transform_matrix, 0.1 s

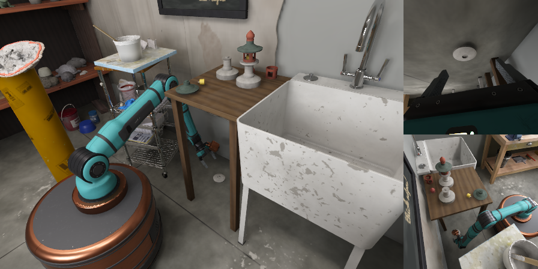R 844 37 124, 14 -59 -79, 97 24 0, 110. Camera -43 -983 1326, 52 64 -57, 74 -67 -7
matrix: -0.188 0.972 0.144 0.844 0.771 0.237 -0.591 0.037 -0.608 0.000 -0.794 0.124; gripper: 0.110

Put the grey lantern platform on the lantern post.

matrix: -0.105 0.989 0.104 0.832 0.712 0.148 -0.686 0.012 -0.694 0.002 -0.720 0.071
